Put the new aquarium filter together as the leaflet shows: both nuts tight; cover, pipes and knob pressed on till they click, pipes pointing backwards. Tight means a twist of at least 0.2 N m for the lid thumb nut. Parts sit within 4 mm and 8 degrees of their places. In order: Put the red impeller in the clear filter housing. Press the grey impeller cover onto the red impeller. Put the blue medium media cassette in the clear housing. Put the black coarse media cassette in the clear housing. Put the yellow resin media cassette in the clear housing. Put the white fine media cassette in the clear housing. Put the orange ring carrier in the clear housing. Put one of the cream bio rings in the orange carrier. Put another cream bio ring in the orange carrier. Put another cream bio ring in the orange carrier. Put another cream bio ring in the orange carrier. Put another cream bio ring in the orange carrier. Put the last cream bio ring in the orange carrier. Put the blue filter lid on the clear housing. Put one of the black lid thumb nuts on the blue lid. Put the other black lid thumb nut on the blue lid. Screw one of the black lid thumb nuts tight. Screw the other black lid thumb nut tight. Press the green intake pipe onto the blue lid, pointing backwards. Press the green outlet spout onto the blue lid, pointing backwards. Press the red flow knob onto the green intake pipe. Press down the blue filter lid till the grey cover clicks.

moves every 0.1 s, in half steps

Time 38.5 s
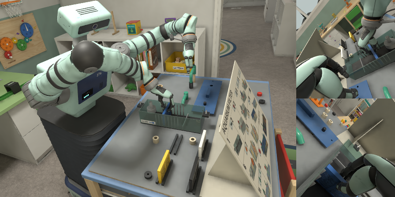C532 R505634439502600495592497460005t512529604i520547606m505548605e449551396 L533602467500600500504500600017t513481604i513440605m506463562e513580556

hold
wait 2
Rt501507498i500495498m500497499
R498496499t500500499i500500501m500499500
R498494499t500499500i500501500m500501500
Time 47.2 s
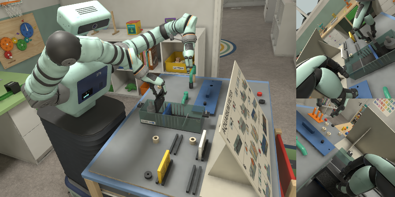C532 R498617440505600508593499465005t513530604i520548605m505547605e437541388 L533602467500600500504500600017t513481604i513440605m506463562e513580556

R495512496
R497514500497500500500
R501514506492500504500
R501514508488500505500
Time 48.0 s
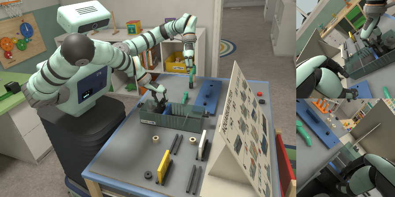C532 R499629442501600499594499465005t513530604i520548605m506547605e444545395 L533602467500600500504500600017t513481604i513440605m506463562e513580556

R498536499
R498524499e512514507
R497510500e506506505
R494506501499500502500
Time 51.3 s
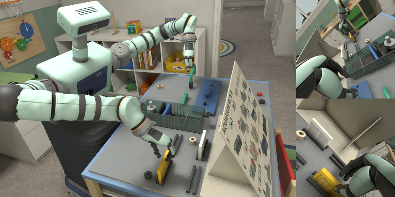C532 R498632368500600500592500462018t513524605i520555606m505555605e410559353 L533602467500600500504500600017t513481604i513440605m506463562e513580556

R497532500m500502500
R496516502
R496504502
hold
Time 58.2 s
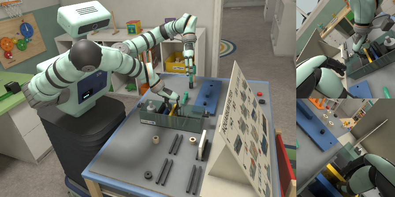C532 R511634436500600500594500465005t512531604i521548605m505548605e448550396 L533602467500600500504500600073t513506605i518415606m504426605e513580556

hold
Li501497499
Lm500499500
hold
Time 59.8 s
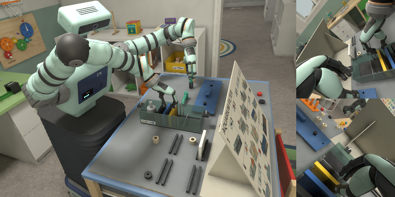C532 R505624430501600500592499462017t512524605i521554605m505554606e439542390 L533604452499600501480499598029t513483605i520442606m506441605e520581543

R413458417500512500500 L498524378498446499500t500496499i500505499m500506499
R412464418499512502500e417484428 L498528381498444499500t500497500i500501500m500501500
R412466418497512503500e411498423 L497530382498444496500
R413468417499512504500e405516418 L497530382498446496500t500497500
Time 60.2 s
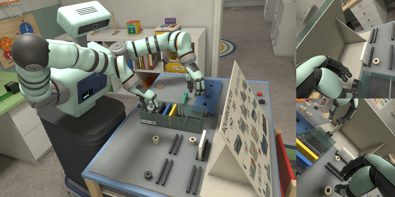C532 R486616412502600500589499454017t512524605i520554605m505555606e419537374 L533611425499600501442498581023t513480604i520445605m506444605e525581517

R412472416500514503500e398526423 L497532382498446496500i500501500m500501500
R423484427499512502500 L498534384498446496500t500498500i500499500m499500500
R441496448497508503500 L498536387497448497500
R466500472e466524475 L499536408497456497500i500499500m500499500
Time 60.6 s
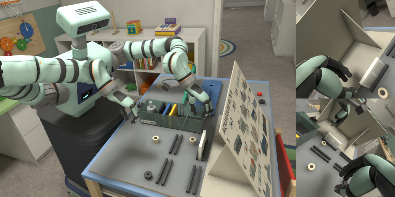C532 R471612397501600501585499448017t512524605i520554605m505555606e399542360 L534618402499600501417499556021t513478604i520444605m505444605e519581486

R488500490499502502500 L500534435498468496500
L500522463500482497500
L499508489
L499500502497498497500
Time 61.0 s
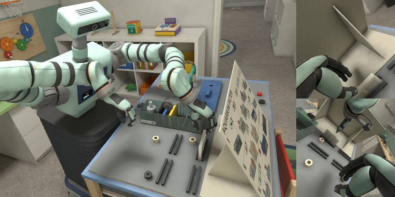C532 R469613394501600500585500447017t512524605i520554605m505555606e397544359 L534624389500600501407499538021t513477604i520444606m505444605e512583473

hold
hold
hold
hold
R499496504 L501498506
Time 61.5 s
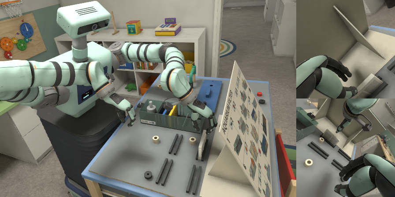C532 R469613395500600500584500447017t512524605i520554605m505555606e397544359 L534624389501600500407501537021t513477604i520444606m505444605e512583474

hold
R499496504 L499496504
hold
hold
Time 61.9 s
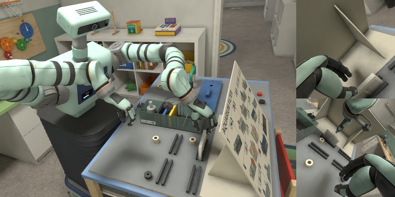C532 R469613395500600500585500447017t512524605i520554605m505555606e397544359 L534624389501600500407501537021t513477604i520444606m505444605e512583474

L497522503500500503500
L498548506
L499548504
L497536503
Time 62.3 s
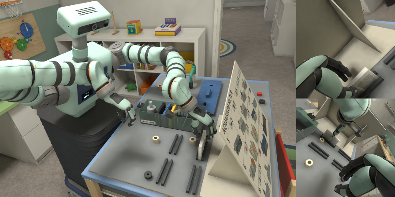C532 R469613395500600500585500447017t512524605i520554605m505555606e397544359 L534633390499600501407499537021t513477604i520444606m505444605e513588474

L497518503
hold
hold
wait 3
Lt499496500i500506500m500505500
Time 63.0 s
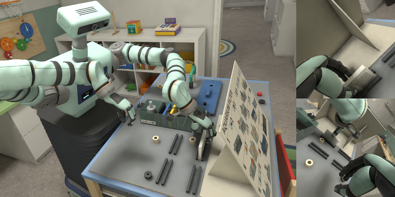C532 R469613395500600500585500447017t512524605i520554605m505555606e397544359 L534635390499600500407499537021t513477604i520444606m505444605e513589474

hold
Lt500496500i500506500m500505500
Lt500496500i500506500m500506500
Lt500496500i500506500m500505500
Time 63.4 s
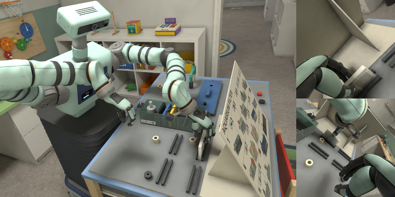C532 R469613395500600500585500447017t512524605i520554605m505555606e397544359 L534635390499600500407499537012t513473604i520450606m505449605e513589474

Lt500496500i500506500m500506500
Lt500501500i500501499
Lt501494498i499504498m500502498
Lt501488496i498505497m499503497
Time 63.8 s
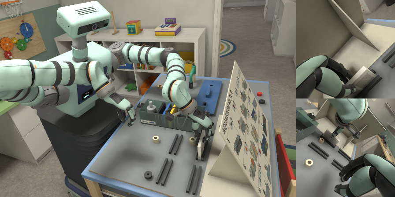C532 R469613395500600500585500447017t512524605i520554605m505555606e397544359 L534635390499600500407499537008t513474605i520453605m506454606e513589474

Lt502484495i498507498m499505497
hold
L497492503
L497476503t501487496i499508497m500506497
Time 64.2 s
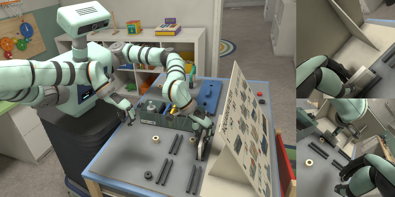C532 R469613395500600500585500447017t512524605i520554605m505555606e397544359 L534635390499600500407499537006t513471604i520453606m505453605e513589474

L499452504
L495426512
L490402528497502500500e508446522
L482400553496502502500
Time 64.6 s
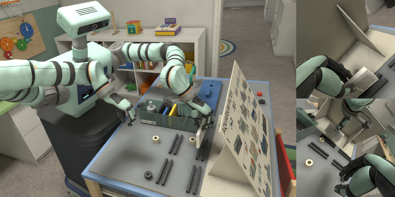C532 R469613395500600500585500447017t512524605i520554605m505555606e397544359 L533620392500600499407500538005t512471604i521454606m505453605e514581477

L473418582496500502500
L467446602495500503500
L462472614495500506500
L461494619496500505500
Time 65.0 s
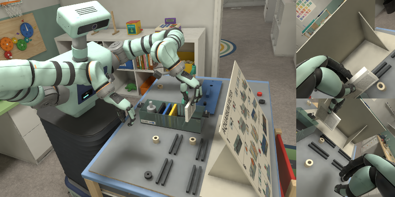C532 R469613395500600500585500447017t512524605i520554605m505555606e397544359 L526608413498600494408501538005t512471604i521454606m505453605e521572498

L461510616496500505500
L466522597496498505500
L476532566499498504500
L486530535
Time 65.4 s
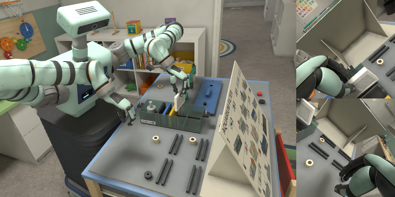C532 R469613395500600500585500447017t512524605i520554605m505555606e397544359 L519612433497599490407501538005t512471604i521454606m505453605e523571517

L494514513
Lt503486495i498506497
hold
hold
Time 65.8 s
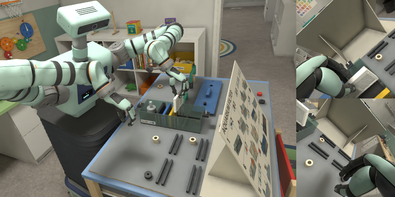C532 R469613395500600500585500447017t512524605i520554605m505555606e397544359 L518615435496599491407500537005t513471604i520454605m505453605e523572519

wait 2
L497498500
hold
L497496500
hold
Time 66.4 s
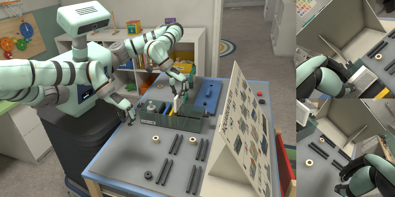C532 R469613395500600500585500447017t512524605i520554605m505555606e397544359 L518615434496599491407499537005t513471604i520453605m505453605e523572518

hold
L499506502
L500516500499500502500
L500516503
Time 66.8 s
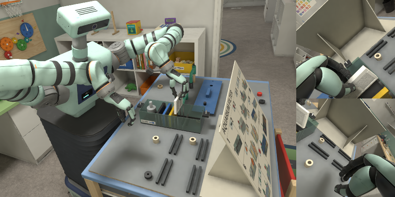C532 R469613395500600500585500447017t512524605i520554605m505555606e397544359 L518617434495599490407499537005t513471604i520453605m505453605e523573518

L501512506
R499496502 L499512502505498497500
L498516496509500495500
L495520491511500493500
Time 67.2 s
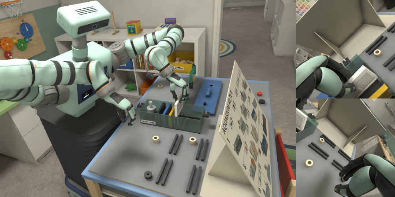C532 R469613395500600500585500447017t512524605i520554605m505555606e397544359 L519621434497600495407499537005t513471604i520453605m505453605e524575517

L494526492512500495500
L495540496t501487495
L497552500
L499544502
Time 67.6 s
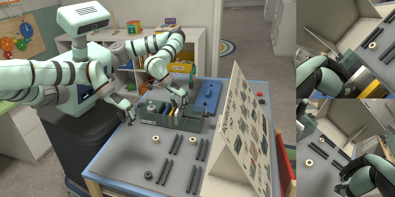C532 R469613395500600500585500447017t512524605i520554605m505555606e397544359 L518631433499600500407499537005t513471604i520453605m505453605e524579512

L499528502
L497512500
L497502500
hold
hold
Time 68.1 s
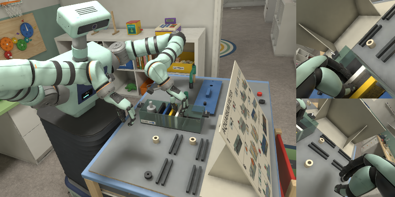C532 R469613395500600500585500447017t512524605i520554605m505555606e397544359 L518634433499600500407499537006t513471604i520453605m505453605e525581511

L499496502t500493498i499504499m500503499
Lt500499500i500500501m500501500
L499494502t500501500i500499500m500499500
L499494502t500502500i500498500m500498500
L499494502i500498499m500498499
L499490502t500502500i500497500m500497500
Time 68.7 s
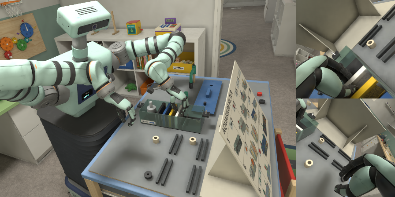C532 R469613395500600500585500447017t512524605i520554605m505555606e397544359 L518634433499600500407499537010t513473604i520451606m506451605e525581511

L502472504t500503500i500497500m500497500
L512454510t500502500i500496500m500496500
L547458531501498498500
L583472554501494498500
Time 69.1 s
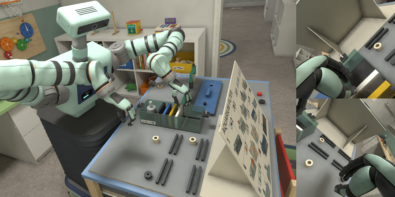C532 R469613395501600500585500447017t512524605i520554605m505555606e397544359 L523627436499600500407500537016t512476604i520447605m506447605e524577517

L600482565500494500500
L603488568500496500500i500499500
L603492568500496500500
L602492565500494497500
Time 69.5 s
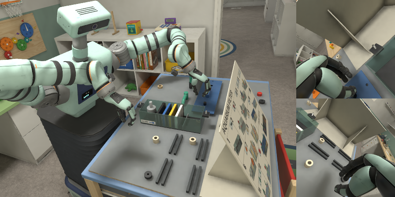C532 R469613395500600500585500447017t512524605i520554605m505555606e397544359 L546624451499600500406499533017t513476604i520446605m506446605e522579534

L602492565500494497500
L601492566501494498500
L601494566501494498500
L602494565498494499500
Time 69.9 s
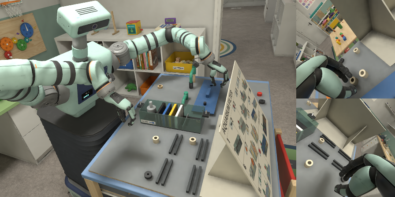C532 R469613395500600500585500447017t512524605i520554605m505555606e397544359 L570623466499600500404499529017t513476604i520446605m506446605e520581542

L602494565
L601496563500496497500
L601498563501494496500
L596502560501494498500
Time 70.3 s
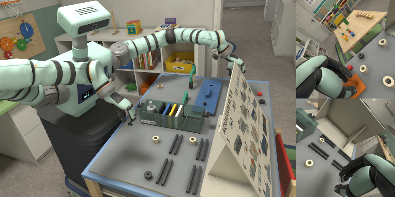C532 R469613395500600500585500447017t512524605i520554605m505555606e397544359 L593623480499600500403499526017t513476604i520446605m506446605e520584542

L575508547500496497500
L550512531500496497500
L523506514
L504500501
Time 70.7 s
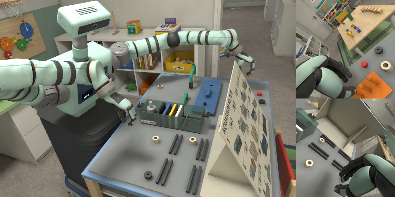C532 R469613395500600500585500447017t512524605i520554605m505555606e397544359 L606625488499600500403499523017t513476604i520446605m506446605e522587537

hold
hold
hold
L496496499
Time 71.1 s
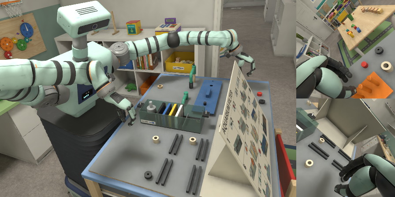C532 R469613395500600500585500447017t512524605i520554605m505555606e397544359 L606626488500600500403500523017t513476604i520446605m506446605e522587537

L497510497t500503500i500497500m500497500
L495534496501502498500
L497548495
L497544497
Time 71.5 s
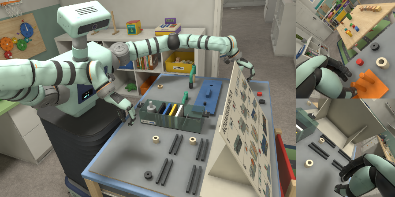C532 R469613395500600500585500447017t512524605i520554605m505555606e397544359 L606633487500600500403500524022t512478604i520443605m506444605e522590537

L497528500
hold
hold
L496496499
hold
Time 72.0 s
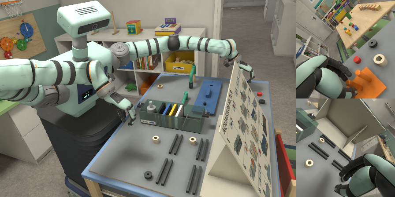C532 R469613395500600500585500447017t512524605i520554605m505555606e397544359 L606637487500600500403500524023t512478604i520443605m506443605e522592537

Lt500495500i500506500m500505500
hold
Li500506500m500505500
Lt500496500i500506500m500505500
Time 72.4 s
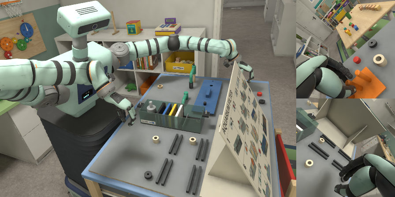C532 R469613395500600500585500447017t512524605i520554605m505555606e397544359 L606637487500600500403500524013t513474604i520449606m506448605e523592537

Lt500496500i500506500m500505500
Li500506500m500505500
Lt500500501i500507499m500505500
Lt500496499i499503499m499502499
